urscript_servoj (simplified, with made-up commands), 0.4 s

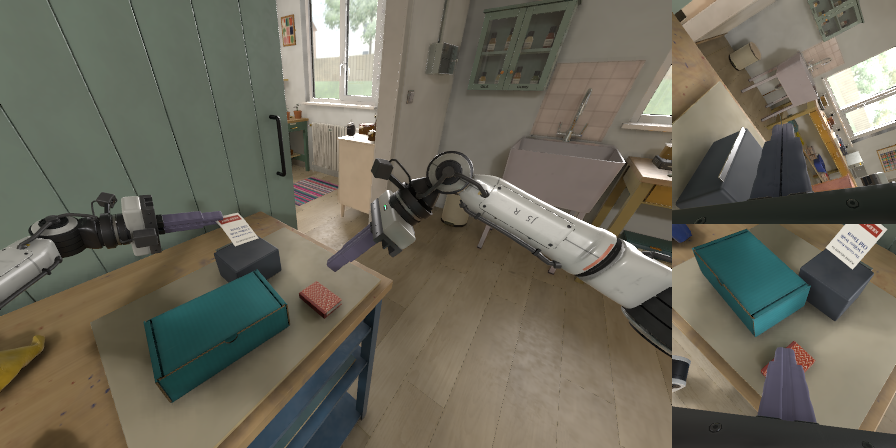R joints 77 35 -62 90 -80 73 -31, 532 -24 142, 10 67 -73, 99 -15 0, 0. L joints 63 49 -52 59 -39 55 -5, 687 257 167, 55 -82 -18, -17 -31 94, 0. Torso joints 258. Base. Camera 160 -5 451, 86 -5 -51, -6 -100 0
right: servoj([1.3465, 0.6093, -1.0855, 1.5685, -1.3885, 1.2668, -0.5335])
right: rq_move(255)
left: servoj([1.1028, 0.8621, -0.9161, 1.0322, -0.6799, 0.9617, -0.0875])
left: rq_move(255)
set_torso([0.258])
set_base([0.000, 0.000, 0.0000])

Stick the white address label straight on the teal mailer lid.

right: servoj([1.3476, 0.6098, -1.0857, 1.5716, -1.3896, 1.2665, -0.5308])
left: servoj([1.1004, 0.8627, -0.9140, 1.0316, -0.6768, 0.9635, -0.0905])
left: rq_move(254)
set_base([-0.001, 0.000, 0.0041])
